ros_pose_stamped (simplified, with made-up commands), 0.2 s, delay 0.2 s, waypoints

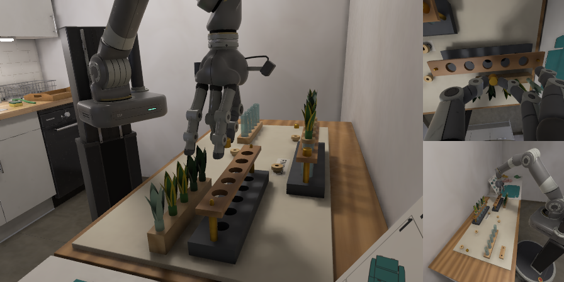R 692 -20 199, 1 -4 -100, 39 -92 5, 16, tips 0 -21 175, 30 94 176, 0 18 178, -30 95 176. Camera 1143 -422 380, -74 60 -30, 64 77 -5
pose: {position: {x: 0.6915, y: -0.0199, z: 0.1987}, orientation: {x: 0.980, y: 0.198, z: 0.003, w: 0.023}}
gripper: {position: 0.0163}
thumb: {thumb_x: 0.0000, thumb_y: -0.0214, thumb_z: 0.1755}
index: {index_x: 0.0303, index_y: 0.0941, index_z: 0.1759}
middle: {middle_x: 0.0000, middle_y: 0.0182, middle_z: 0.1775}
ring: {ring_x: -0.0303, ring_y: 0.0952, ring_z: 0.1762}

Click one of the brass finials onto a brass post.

pose: {position: {x: 0.7478, y: -0.0959, z: 0.1930}, orientation: {x: 0.947, y: 0.319, z: 0.009, w: 0.021}}
gripper: {position: 0.0016}
thumb: {thumb_x: 0.0000, thumb_y: -0.0111, thumb_z: 0.1716}
index: {index_x: 0.0303, index_y: 0.0942, index_z: 0.1759}
middle: {middle_x: 0.0000, middle_y: 0.0032, middle_z: 0.1720}
ring: {ring_x: -0.0303, ring_y: 0.0953, ring_z: 0.1763}
